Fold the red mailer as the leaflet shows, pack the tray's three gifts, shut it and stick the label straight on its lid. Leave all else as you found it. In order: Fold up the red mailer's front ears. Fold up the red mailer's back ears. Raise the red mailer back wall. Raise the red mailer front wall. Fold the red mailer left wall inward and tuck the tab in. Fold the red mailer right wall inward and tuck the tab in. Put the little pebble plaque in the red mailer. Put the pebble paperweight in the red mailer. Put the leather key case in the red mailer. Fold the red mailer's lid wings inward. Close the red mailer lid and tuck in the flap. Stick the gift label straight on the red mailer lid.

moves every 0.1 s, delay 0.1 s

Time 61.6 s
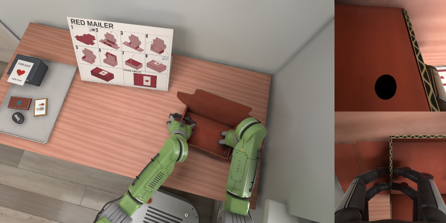C573 R572741288500600500406500535000t518495638i518509631m482507630r482493630e555690214 L521742316517575564405494532006t518513627i518491623m482491626r482512628e460697217

hold
L500501498502503497500r500483489
L499506497503505495500
L498509496504506494500i500503498
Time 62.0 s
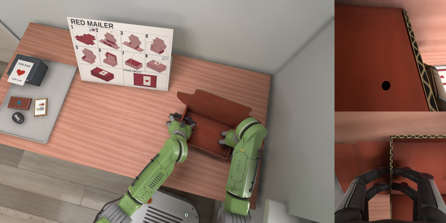C573 R572741288500600500406500535000t518495638i518509631m482507630r482493630e555690214 L521742316517574565405494532006t519513627i518491624m482491626r482513629e460697217

R500500500501500500500 L497508496504505494500t500494496
L497507496503505494500
L498506496502505494500i500502499
L498505496502505494500
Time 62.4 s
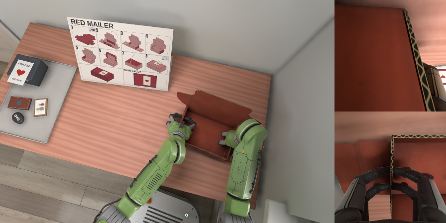C573 R572741288500600501406500535000t518495638i518509631m482507630r482493630e555690213 L522742315521573566406497533006t519514628i518492623m482492626r482513629e459698216

R500500500501500500500 Lr500482487
Lt499493495
R500501500500500500500
hold
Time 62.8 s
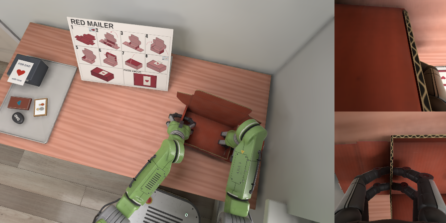C573 R572740288501600502406500535000t518495638i518509631m482507630r482493630e555690213 L522741315522573565406498533006t519514628i518492623m482492626r482513629e458698215

hold
R500501500 L498510497503505497500t501495496i500499500m500509494r500484489
L498513498504505498500t501498498i500495502m500504497r500489493
L498517498504505499500t500501500i500492504m500501499r500492495
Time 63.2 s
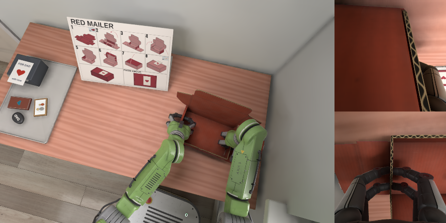C573 R572741288501600502406500535000t518495638i518509631m482507630r482493630e555690213 L522742315522573565406498534006t519514627i518492624m482492627r482513629e458698215

L498519499504506499500t500502500i500490504m500499500r500495496
L497519498t500503501i500491503m500497501r500496497
L496518498505504498500m500496502r500497499
Lt500502501i500495501m500495502r500497499
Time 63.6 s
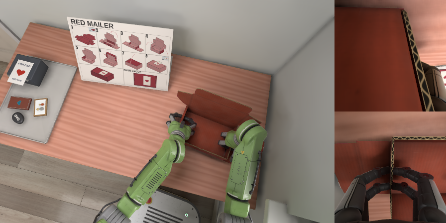C573 R572741287501600502406500535000t518495638i518509631m482507630r482493630e555690213 L522742316522573565407495536019t519517628i518481628m482491627r482516629e459698216

Lt500502501r500497499
Li500497501m500497501r500497499
Lt500502501
Li500498501
L495517499m500499500r500497499
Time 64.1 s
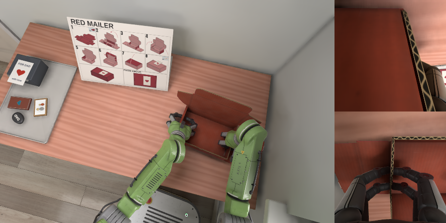C573 R572741288501600502406500535000t518495638i518509631m482507630r482493630e555690213 L522743315522573565407495537027t519520630i518477629m482486629r482517630e459698216

hold
hold
Lm500499501r500497500
hold
hold
Lr500497499
hold
Li500498501
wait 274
L495513499503503496500
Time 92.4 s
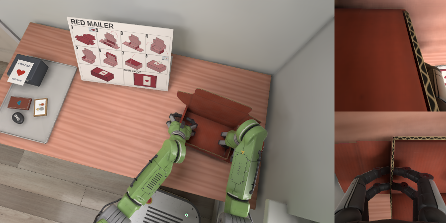C573 R572741288501600502406500535000t518495638i518509631m482507630r482493630e555690213 L522743315521573565407495536027t519520630i518477629m482485630r482518630e459698216

L495510500503503495500t500498499i500502500m500503498r500493497
L495507500504504495500t500495498i500507498m500508496r500488495
Lt500493497i500511496m500511494r500485493
Lm500508496
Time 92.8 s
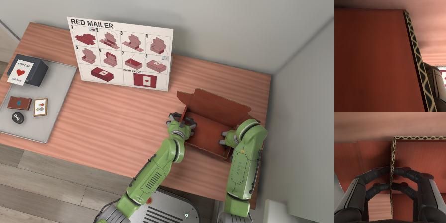C573 R572741288500600502406500535000t518495638i518509631m482508630r482493630e555690213 L522742316523573565407497537021t519518629i518480628m482489627r482517630e459698216

L497508499503504496500t500492497i500508497m500508497r500483492
Lt500492497i500505499m500505499r500483492
hold
R499500500 L499500500500500500500m500506498
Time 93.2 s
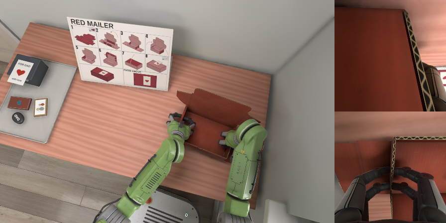C573 R572740288501600502406500535000t518495638i518509631m482507630r482493630e555690213 L522742316522573565407497535009t519515629i518490625m482494625r482515631e459698216

hold
Lm500509496
hold
Lm500511494
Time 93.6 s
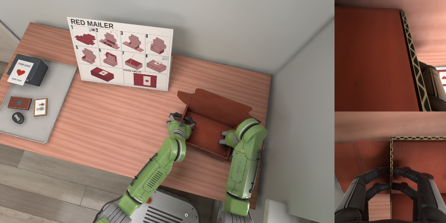C573 R572741288501600502406500535000t518495638i518509631m482507630r482493630e555690213 L522742316520574564406496534006t519513628i518490625m482491627r482512630e459698217

Rt502501500i500494498m500493497r500506497 L499502499502503497500
Rt502501498i500494497 L499504499503504495500
Rt502501498 L498504499503504494500
L498501499502504495500t500496498
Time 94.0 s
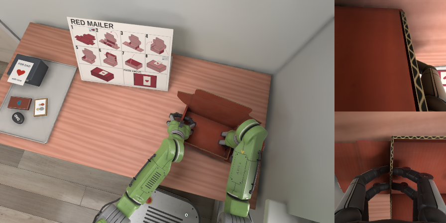C573 R572740288501600502406500535000t519493639i518508631m482507630r482493630e555690213 L522742316523573565407498536006t519513629i518490625m482492627r482513630e459698216

R500501500500500500500t500505497 L499500500502504496500r500487492
Rt499507496 Lm500511493
R499500500
hold
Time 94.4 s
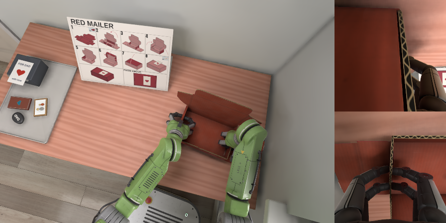C573 R572740288501600502406500535000t519493638i518508631m482507630r482493630e555690212 L522742316526573564407500538006t519513629i518490625m482491627r482513630e458698215

Lm500511492
hold
Lr500487493 B500505502
Lm500512492 B500513505
Li500500501 B499524508
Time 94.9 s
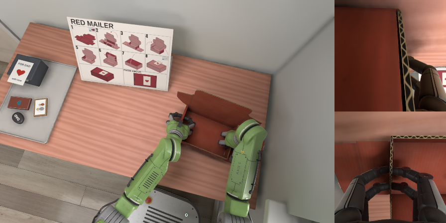C573 R572740288501600502406500535000t519494638i518508631m482507630r482493630e554690213 L521742316526573564407500538006t519513629i518490625m482491627r482513630e457698215

Rt499502500 L495501501 B499534511
Rt499505499m500494497 Lm500512491 B498543514
Rt499507497 Li500501500 B498550517
Rt499509495r500505497 Li500501499 B497556519
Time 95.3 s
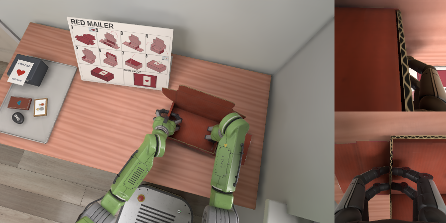C573 R555740295500600502405500532000t518493639i518508631m482507630r482493630e540690219 L504741321524572565406500535007t519513629i518490626m482491627r482512631e443698218

Rt500508496 B497560520
Ri500494497 B497562521
Lm500513490 B497563522
Lt499497498 B497562522
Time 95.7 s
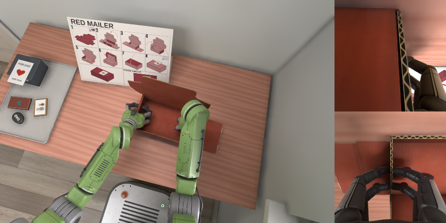C573 R523740306500600502403500526000t518495639i518510631m482507630r482492630e512690229 L470741328520572566404500529006t519513629i518490626m482491627r482512631e415698222

B497559520
Lr500488493 B497555519
B498549517
B498541514
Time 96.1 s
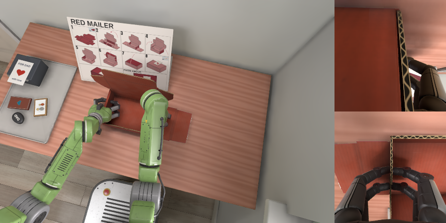C573 R489740315501600502402500520000t518495639i518510631m482507630r482492630e484690237 L435741334516572567403500523006t518513629i518490626m482491627r482513631e388698224

Lm500513489 B499533511
Li500499500 B499523508
B500513504
hold
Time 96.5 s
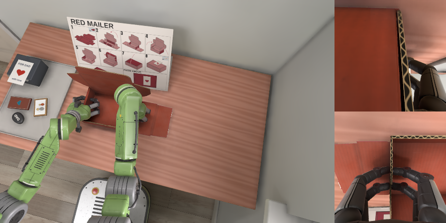C573 R469740319501600502401500516000t518495639i518510631m482507630r482492630e467690241 L415741336514572568402500520007t518513629i518490626m482491627r482513630e372698225

Li500501500
Lt501497499
hold
hold
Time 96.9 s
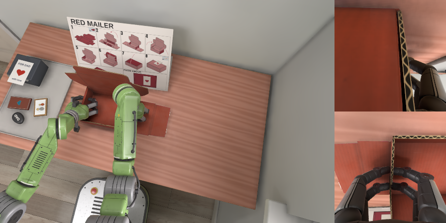C573 R469740319500600502401500516000t518495639i518510631m482507630r482492630e466690242 L414742337514572568402500520007t518513629i518490626m482492627r482513631e371698225

R499498500t501500500i500495498m500495498r500504498 L499501500500500500500
Rt501500500i500498499m500498499r500502499 L499502500i500501499m500514488r500487493
R500497499t500500499i500501500m500501500r500499500 L500503499
R500495499t499500499 L500503499
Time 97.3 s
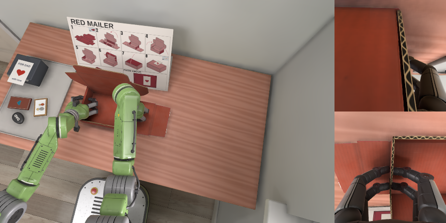C573 R469740319500600502401500516000t519494639i518510631m482507630r482492630e466690242 L414742337513574566402500520006t519513629i518490626m482491627r482513630e371698226

R500489499t499499500i500502500m500502500r500498500
R500482500t500498500i500502500m500502500r500498500
R499474500t500494499i500505500m500505500r500495500
R500470499t500488495i500510499m500510500r500490500
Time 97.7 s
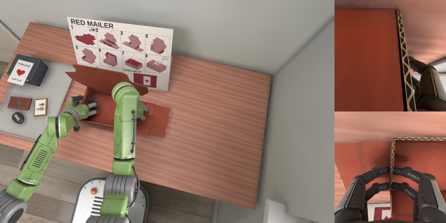C573 R469736319500600502401500516003t518493639i518512632m482509631r482490630e466689242 L414742337514574566402500520006t519513629i518490625m482492627r482513630e371698226

R504470499t500485495i500514499m500515500r500485500 L499503499
R510474498500500501500t500485494i500516499m500517500r500483500
R526487495499501503500i500510500m500511500r500488500 Li500500501
R543502492499502505500i500504500m500505500r500495500
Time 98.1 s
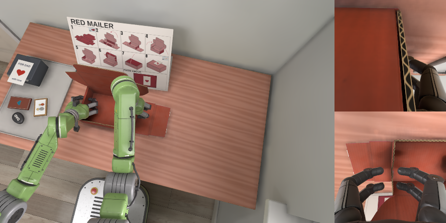C573 R471723319500600503401499516032t518477634i518525631m482523631r482476630e467686244 L414742337513574566402500520006t519513629i518490625m482492627r482513631e371698226

R553511490500502506500i500499500m500501500r500501500 L500503499502500498500
R554515490500501507500t500500499i500498500m500499500r500502500 L500502499502500497500i500501499
R543524492500501508500 L499501499
R530531494501501508500 L498501499503500497500
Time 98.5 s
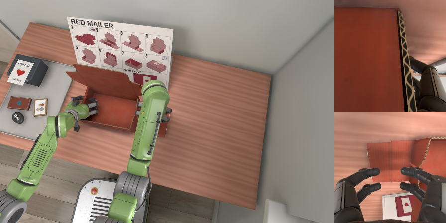C573 R492727315490600502402490518040t518472631i518529631m482528631r482472630e477687243 L414742337514574565402501520007t519513629i518490626m482491627r482513630e371698226

R517528496502500506500
R508520498502500504500
R502510499
R500502499
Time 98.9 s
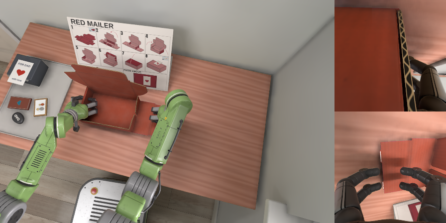C573 R501738314480598503404480519039t518473630i518528631m482527631r482473630e482688242 L414742337516574566402503520006t519513629i518490625m482492627r482513630e371698226

hold
hold
hold
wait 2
R498499499
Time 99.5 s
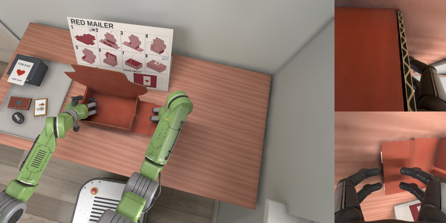C573 R501739314480598504404480519039t518473630i518528631m482527631r482473630e482688242 L414742337516573566402503520006t519513629i518490625m482492627r482513630e371698226

hold
Li500500501
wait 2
R498507499501500504500t500498500i500502500m500502500r500498500 Li500500499
R495513498502501507500 Li500502498
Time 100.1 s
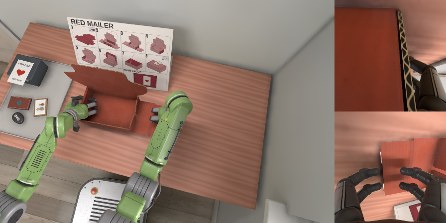C573 R501739314480598504404480519039t518473630i518528631m482527631r482473630e482688241 L414742337516573566402503520007t519513629i518490626m482492627r482513630e371698226

R492510499501501505500
R490502501501500502500 Li500501499
R491496501
R493492500500500502500
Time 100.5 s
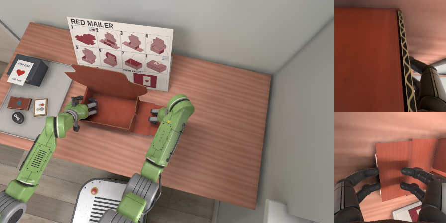C573 R498743314473596506406473519043t518470631i518529631m482529631r482470631e482689240 L414742337516574566402503520006t519513629i518491625m482492627r482513630e371698226

R494493500t500499501i500499500m500499500
R493494501t500503500i500494498m500494498r500507498 Lt499496498i500500501
R491489501t500506499i500490497m500490497r500511497 Li500499501
R490483501t500505499i500495498m500495498r500508498 L500502499502500500500i500501500r500487494
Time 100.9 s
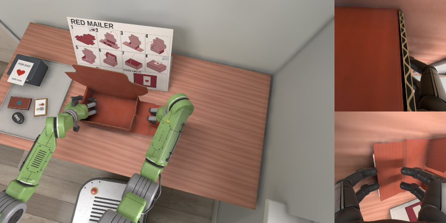C573 R496740314472596506406471519045t518467632i518528630m482528630r482468631e482689241 L413742337515574566402503520006t519513629i518491625m482492627r482513631e371698226

R486478502500500502500i500499500m500499500r500505499 Li500501499
R481476503501500503500t500501500 L501502499
R478474503501499504500t500504498i500498500m500498500r500507499 L501503499r500487493
R477472503t500503499i500498500m500498500r500505500 L501503499503500500500
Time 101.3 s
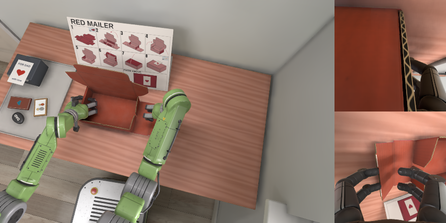C573 R492731315470595507407469519037t518471631i518523629m482523629r482472630e481688241 L413742337514574566402502520006t518513629i518491625m482492626r482513631e371698226

R475474504499500500500i500499501m500499501
R471477506499500497500t500500501i500501501m500501501r500502500 L500503499503500500500
R469479507499500495500r500501500
R468482506498500494500t500499501i500505501m500506501r500498501e485488507 Le498502496
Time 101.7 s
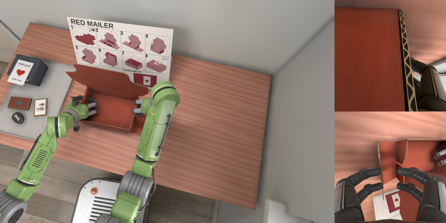C573 R481720317471595506407470519033t518473630i518522629m482522630r482474630e478686244 L413742337514574566402500520006t518513629i518491625m482492626r482513631e371698226

R466487506498500492500t500497500i500507501m500507501r500495501e483486506 Le498503496
R465492507498499491500t500497501e480487506 Le498503496
R464497507498499491500r500496500e481489507 Le498503496
R465501507498500492500r500498500e482491507
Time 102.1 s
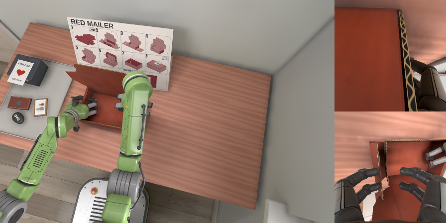C573 R467715320482598504404482519042t518470631i518528630m482528630r482471631e470681246 L413742337514574566402500520006t518513629i518491625m482492626r482513631e371698226

R468508506m500501500r500501500e484497505
R471515506500500499500t501501500e488503502
R476520504t501501499 Le498499497
R483518503
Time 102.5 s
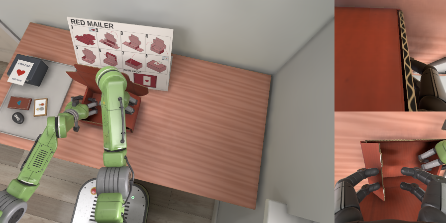C573 R453718323490599501402490520043t518470631i518529631m482529631r482470631e463679248 L413742337514574566402500520006t518513629i518491625m482492626r482513631e371699226

R497503500 L501503499503500499500
R512485496t499500500
R525475494501500502500 Li500500501
R535475492501500504500r500501500
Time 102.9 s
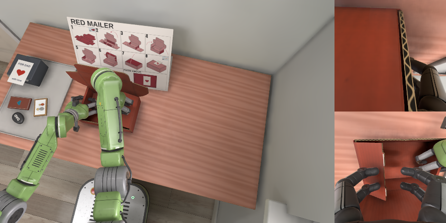C573 R451719323490599502402490520043t519471630i518529631m482529631r482470631e462679248 L413742337514574565402500520006t518513629i518491625m482492626r482513631e371698226

R543484491501500506500
R547494490501500507500 Li500501499
R549501489501500507500e523497491 Le498502496
R549503489502500508500e523497492 Lr499487493
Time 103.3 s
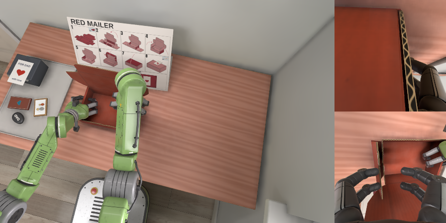C573 R468712320482598504404481519043t518470630i518529631m482529631r482471631e470677245 L414742337514574566402500521006t518513629i518491626m482492626r482513631e371698226

R549504489502500508500 Lr499487493
R548505489501500507500 Lr499487493
R543510490501500507500 Lt501496498r499487493
R537514492501500506500 Lr499487493
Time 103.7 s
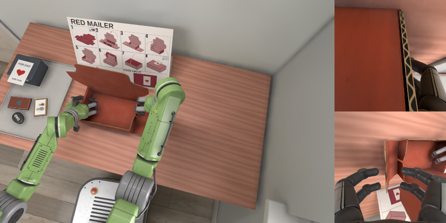C573 R489714315470595506407469519043t518470630i518529631m482529631r482471631e481676243 L414742337514574566402500521006t518513629i518491625m482492626r482513631e371698226

R527515494501500503500 Li500499500r499487493
R517512496501500501500 Lt500496498r499487493
R507507497 Lr499487493
Li500501499r499487493
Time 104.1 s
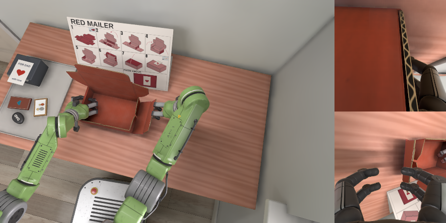C573 R502720313463593507409463518043t518470630i518529631m482529631r482471631e487677243 L414742337514574565402500521007t519513629i518490626m482492626r482513631e371698226

Lm499513489r499487493
Lr499487493
R498501500e500505501 Lr499487493e499507497
R492509500500501500500 Lm500514489r499487493
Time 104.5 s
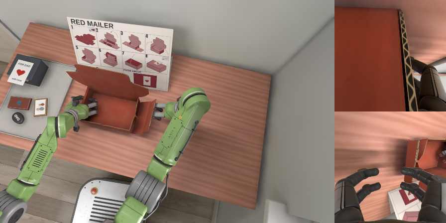C573 R502721313464593507409463518043t518470630i518529631m482529631r482471631e487677242 L414742337514574566402500521006t519513629i518491625m482492626r482513631e371698226

R483515500 Lr499487493
R471510503500501500500 Lr499487493
R461504506 Lr499487493
R457502508 Lr499487493
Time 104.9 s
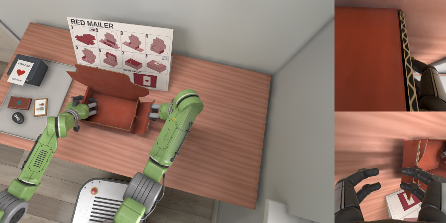C573 R495725313464593508409463519043t518470630i518529631m482529630r482471631e484681241 L414742337514574565402500521006t519513629i518491625m482491626r482513631e371699226

R458501508 Lr499487493
R460502508 Lr499487493
R462504508 Lm500513489r499487493
R467506507 Lr499487493
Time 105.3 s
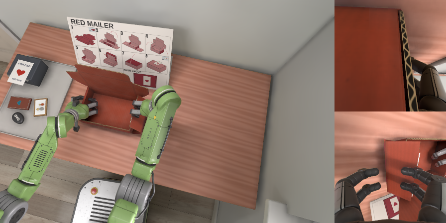C573 R478726317464593508409463520043t518470630i518529631m482530630r482471631e477684240 L414742337514574565402500521006t519513629i518491625m482491626r482513631e371699226

R472509505 Lm500514489r499487493
R479513505501500500500m500500501 Li500500501r499488493
R485516504502500498500 Lr499488493
R492513506506501493500 Lr499488493
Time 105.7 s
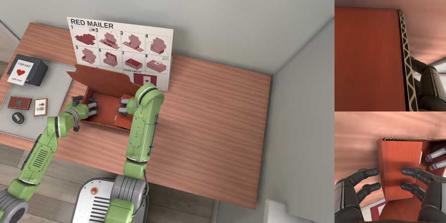C573 R465730319464593508409463519043t518470630i518530630m482530630r482471631e473686241 L414742337514574565402500521006t519513629i518490625m482491626r482512631e371699226

R496508508510501489500i500501501 Li500501499r499488494
R499505508513501487500 Lr499488494
R499504506514502487500
R499503503514502487500 Lr499487493
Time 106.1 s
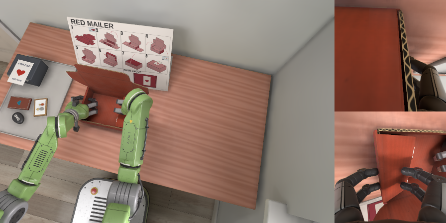C573 R464734323477595520405474516044t518470631i518530630m482530631r482470631e469690235 L414742337514574565402500520006t519513629i518490625m482491626r482513631e371699226

R500502501515503488500 Lr499487493
R501503500515503488500t501501500m500500499 Lr499487493
R503503499515503489500 Lr499487493
R504503499514503490500i500499501 Lr499487493
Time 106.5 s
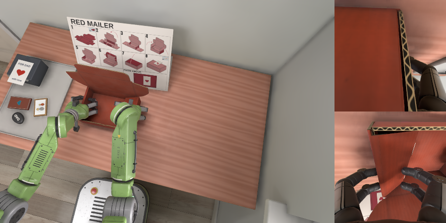C573 R464735324495591541402487516044t518470631i518530630m482530631r482470631e466694224 L413742337514574566402500520006t519513629i518491625m482491626r482513631e371699226

R504503499512503492500 Lr499487493
R503502500508502495500 Lr499487493
Rt499500500i500498500 Li500500501r499487493
Lr499487493
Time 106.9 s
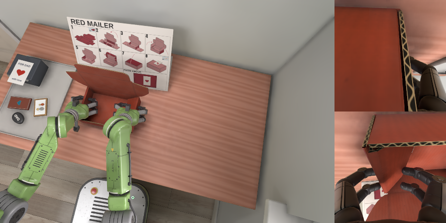C573 R465735325506583555402495518044t519471630i518531631m482529630r482471631e465697215 L413742337514574566402500520006t519513629i518491625m482491626r482513631e371699227

Ri500497500 Lr499487493
Rt500503500i500499500m500498500r500503500 Li500500499r499487493
R501502500502500498500t500505500m500495500r500505500 Li500501498r499487493
R502504500504501497500r500505500 Lr499487493
